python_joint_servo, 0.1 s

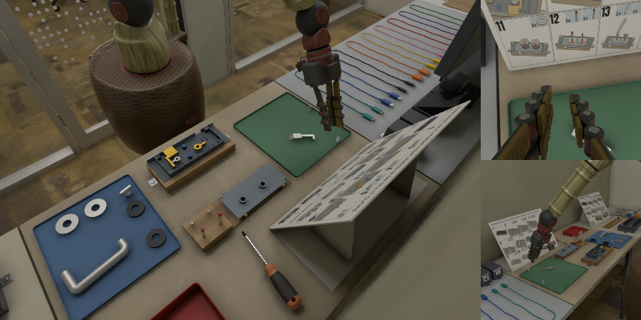R joints -18 3 55 81 -51 25 82, 667 118 908, 48 -18 -86, -33 -94 1, 22. Torso joints 190. Base. Camera 826 -517 1479, -39 50 -77, 80 60 -1
arm.servo_j([-0.321, 0.044, 0.953, 1.420, -0.893, 0.429, 1.423])
arm.gripper.move(0.022)
torso.move(0.190)
base.move(0.000, 0.000, 0.000)

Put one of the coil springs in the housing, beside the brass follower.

arm.servo_j([-0.353, 0.071, 1.019, 1.320, -0.990, 0.433, 1.541])
